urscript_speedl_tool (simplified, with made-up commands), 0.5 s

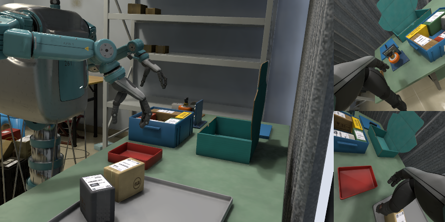R -103 261 954, -11 99 -1, 98 11 18, 68, tips 15 5 125, 21 88 126, 4 88 126. L -59 257 1664, 0 100 0, -98 0 22, 96, tips 15 12 123, 21 -106 124, 4 -106 125. Base. Camera 1229, 1 23 97, 100 -5 0

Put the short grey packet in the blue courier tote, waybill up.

right: speedl(in_tool([-0.263, -0.097, 0.009, -0.12, -0.03, -0.37]), a=5)
right: rq_move(75)
right: set_thumb([0.000, 0.000, 0.000])
right: set_index([0.000, 0.000, 0.000])
right: set_middle([0.000, 0.000, 0.000])
left: speedl(in_tool([0.000, 0.000, 0.000, 0.00, 0.00, 0.00]), a=5)
left: rq_move(0)
left: set_thumb([0.000, 0.000, 0.000])
left: set_index([0.000, 0.000, 0.000])
left: set_middle([0.000, 0.000, 0.000])
set_base([0.000, 0.000, 0.000])
